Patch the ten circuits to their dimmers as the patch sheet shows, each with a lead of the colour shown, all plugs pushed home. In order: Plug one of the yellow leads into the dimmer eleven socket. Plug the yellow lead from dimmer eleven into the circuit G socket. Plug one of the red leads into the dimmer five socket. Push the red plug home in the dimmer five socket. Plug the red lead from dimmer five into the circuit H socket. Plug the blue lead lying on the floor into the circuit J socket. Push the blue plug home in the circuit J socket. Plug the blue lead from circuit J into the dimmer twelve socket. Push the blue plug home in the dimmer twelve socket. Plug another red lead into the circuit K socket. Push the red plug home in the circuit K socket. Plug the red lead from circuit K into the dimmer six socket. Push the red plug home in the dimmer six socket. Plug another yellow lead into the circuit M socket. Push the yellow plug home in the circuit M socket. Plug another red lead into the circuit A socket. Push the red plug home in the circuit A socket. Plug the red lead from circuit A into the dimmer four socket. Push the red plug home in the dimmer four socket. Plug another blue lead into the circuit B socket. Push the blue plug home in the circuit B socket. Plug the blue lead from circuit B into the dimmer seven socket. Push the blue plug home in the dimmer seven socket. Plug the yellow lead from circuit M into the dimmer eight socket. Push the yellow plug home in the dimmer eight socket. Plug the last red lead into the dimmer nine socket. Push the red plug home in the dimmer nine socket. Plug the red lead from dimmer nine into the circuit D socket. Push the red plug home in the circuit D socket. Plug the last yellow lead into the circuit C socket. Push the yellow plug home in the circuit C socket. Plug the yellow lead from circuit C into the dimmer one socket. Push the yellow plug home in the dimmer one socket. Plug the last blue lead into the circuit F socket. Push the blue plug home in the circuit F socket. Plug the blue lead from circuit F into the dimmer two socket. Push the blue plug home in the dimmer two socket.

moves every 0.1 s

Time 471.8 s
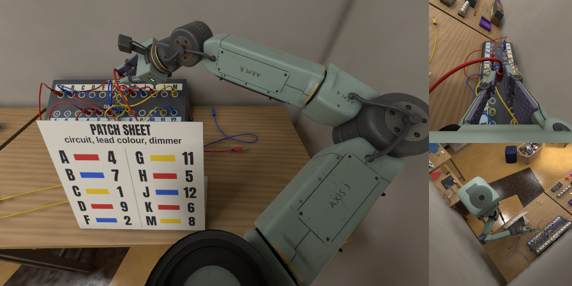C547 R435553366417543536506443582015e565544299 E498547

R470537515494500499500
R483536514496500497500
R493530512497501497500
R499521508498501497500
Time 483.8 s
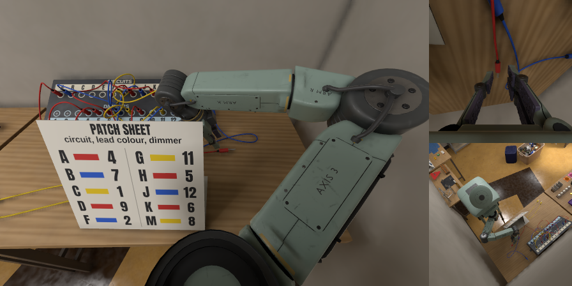C547 R500602351540589523489479597029e558536302 E498547

R507512502507503491500
R507515501507503492500e493506512
R507518501506503494500e498518514
R506520501503502496500e500518511
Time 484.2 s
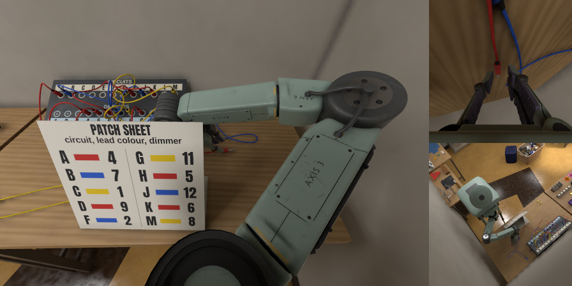C547 R503609351551581529490472595029e556539306 E498547

R505519500e501513506
R503515500
R502510500
R501505500
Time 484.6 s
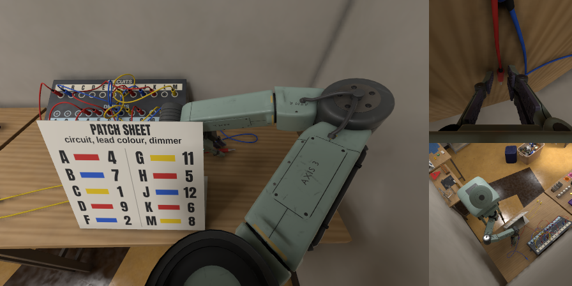C547 R504615352552580529490472595028e556543308 E498547

R500503500500500500472
hold
hold
hold
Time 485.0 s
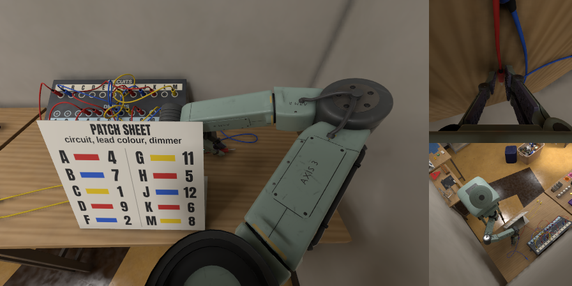C547 R504615351552580529490472595016e556543309 E498547

hold
hold
hold
hold
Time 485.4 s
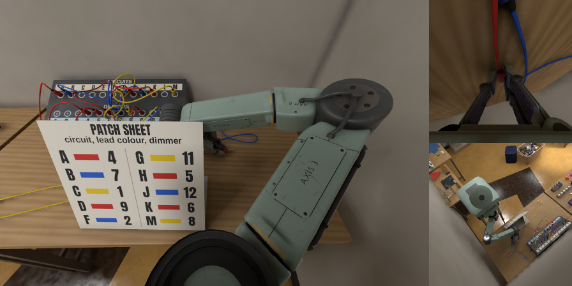C547 R504615351552580529490472595015e556543309 E498547

hold
hold
R501496501
R502490502500500501500
R503481504501503503500
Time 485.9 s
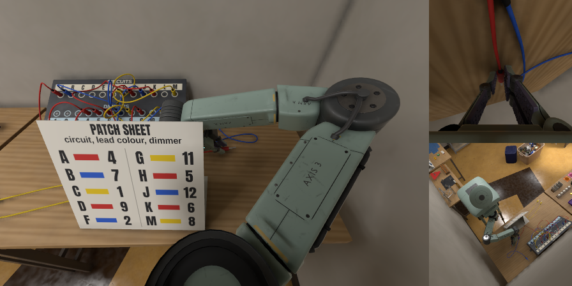C547 R505612352551581529491471595015e557542307 E498547

R503475505503508505500
R504473505505514509500
R504474505507518512500
R503476505509520513500
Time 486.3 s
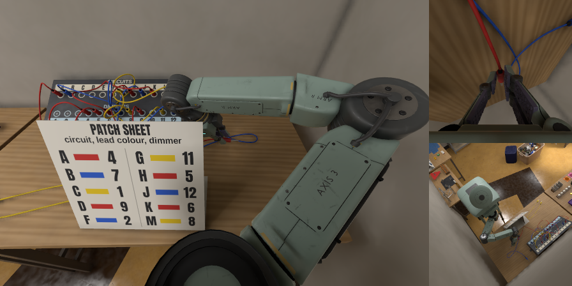C547 R506600354545586526517464592015e560539302 E498547

R503477505510521513500
R503477505511520512500
R504476505513519512500
R505472507516517512500
